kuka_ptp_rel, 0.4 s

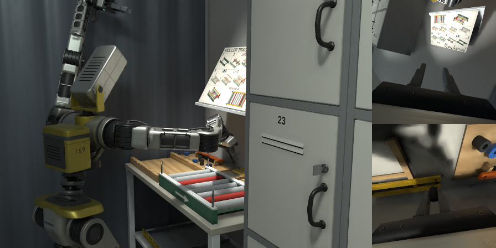R joints 83 54 -79 87 -119 75 -127, 596 -343 87, 50 -16 -85, 31 95 0, 19. L joints 168 -7 129 19 111 102 162, 312 43 757, 40 -87 -28, 88 45 -13, 41. Torso joints 357. Camera -979 -1347 551, 76 63 -16, 63 -77 -1

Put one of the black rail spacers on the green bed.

R: PTP_REL {A1 -0.34, A2 15.22, A3 2.13, A4 11.08, A5 2.35, A6 1.97, A7 1.84}
R: GRIP(0.0)
